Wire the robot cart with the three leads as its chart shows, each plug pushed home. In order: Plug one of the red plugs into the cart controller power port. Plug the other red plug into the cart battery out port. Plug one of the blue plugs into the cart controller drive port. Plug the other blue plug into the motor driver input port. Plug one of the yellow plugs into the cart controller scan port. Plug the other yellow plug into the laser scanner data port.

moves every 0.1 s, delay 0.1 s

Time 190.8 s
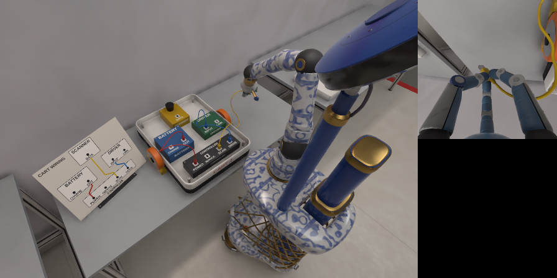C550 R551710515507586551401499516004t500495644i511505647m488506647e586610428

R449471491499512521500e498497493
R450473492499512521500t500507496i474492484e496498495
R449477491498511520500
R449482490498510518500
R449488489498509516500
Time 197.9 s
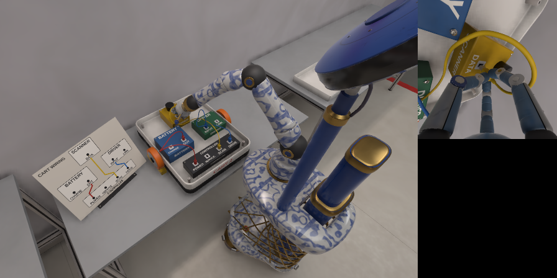C550 R454727486457575551452434558003t500496643i511504647m488505647e540629432

R500503500
R500503500
R500503500e500502503
hold
R500502501
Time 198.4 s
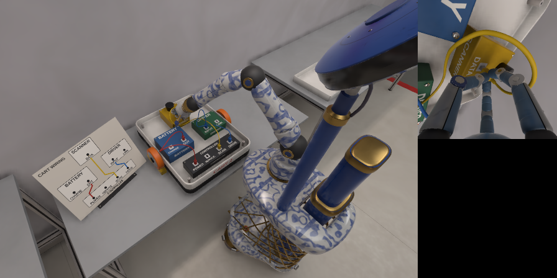C550 R453729486457575551452434558003t500496643i511504647m488505647e539630433

R500502501
hold
hold
R500503500
R500504500
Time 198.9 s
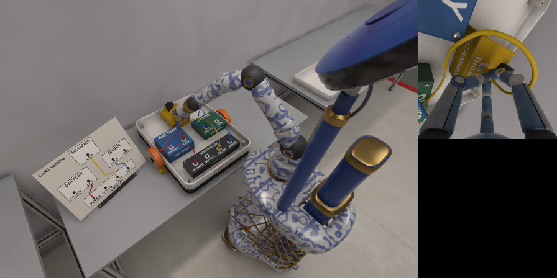C550 R454729486457575551452434558003t500496643i511504647m488505647e539630433

R500505501
R500504501
R500504500500500500500
Rm522489487
R500502501t500504497i484493490m516492490
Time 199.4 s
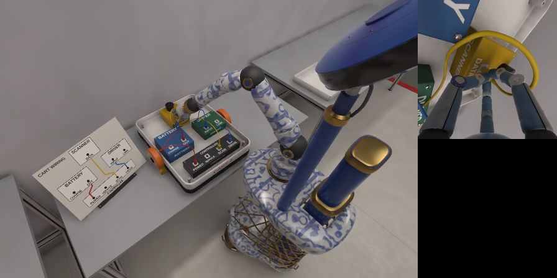C550 R454730486457575551453433557003t500496643i511504647m488505647e539630433

R500501501t500493501i496500496m504499496
R500500501t500486503i504505499m496504499
Rt500490503i501503500m500502500
R500499500t500489503i505506501m495505501
Rt500493501i506506501m495504501
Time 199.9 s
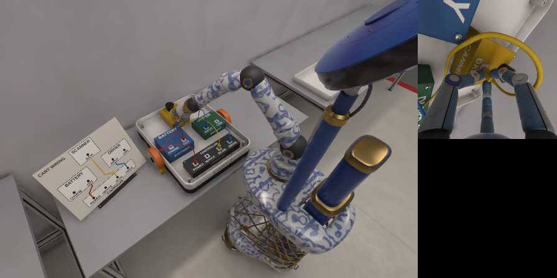C550 R454730487457575551452434558015t500485646i514507646m486507646e539630433

Rt500495500m496503500
Rt500498500i503501500m498501500
Ri500499500
hold
Ri499499500
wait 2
R500498502498500498500
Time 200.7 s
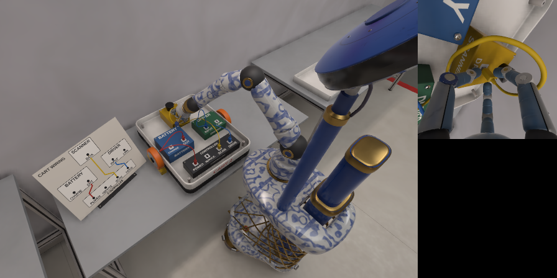C550 R454730486457575551452434558026t500479647i518511647m482511646e539630433

R499495502494500495500
R498493503490500492500
R498492503488500490500t500503500i498499500m502499500
R498493502489500491500t500505500i496498500m504498500
R498495501492500494500t500505500i496498500
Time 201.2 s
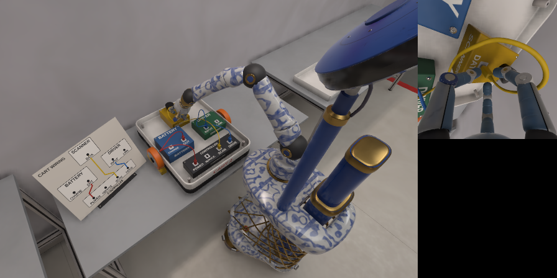C550 R453727488466584542446446565025t500479647i518510647m482511646e542633441

R499497501495500497500t500505500i496498500m504497500
Rt500505500i496498500m504497500
R500500501t500505500i496498500m504497500
R499501500t500505500i496497500m504498500
R499501501t500501499i498499499m501499499
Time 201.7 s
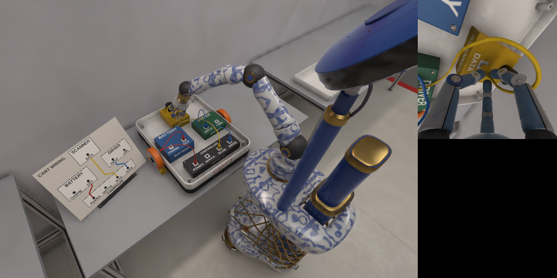C550 R453726488471589534444455569011t500487647i512507647m488507647e543636446

Rt500506497i492495496m507496496
R500500502t500513493i484491490m516491490
R499501502t500519489i476487483m523487484
R499502501t500515492i479489486m520489487
R500504500t500508496i485492491m514493492
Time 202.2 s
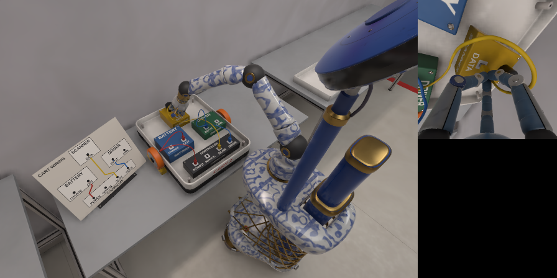C550 R452726488470589534444455569000t500495644i508504645m492504645e543637446

R500506501
R500508501i486492491
R500509500t500499501i496498498m504498499
R500510500i495497497m505497497
R500511501t500501500m505497498
